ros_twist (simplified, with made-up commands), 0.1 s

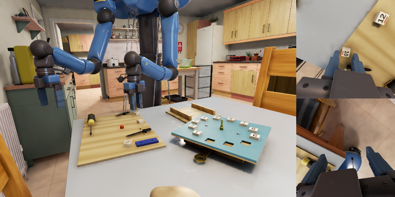R 590 -148 103, 0 0 -100, 0 -100 0, 94. L 367 135 49, 0 1 -100, 93 -37 -1, 31. Base. Camera 1005 506 267, -88 -42 -24, -42 91 -5

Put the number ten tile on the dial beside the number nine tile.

right_twist: {linear: {x: 0.000, y: 0.000, z: 0.000}, angular: {x: 0.00, y: 0.00, z: 0.00}}
right_gripper: {position: 0.094}
left_twist: {linear: {x: 0.000, y: -0.001, z: -0.058}, angular: {x: 0.00, y: -0.04, z: -0.06}}
left_gripper: {position: 0.031}
cmd_vel: {linear: {x: 0.000, y: 0.000}, angular: {z: 0.00}}
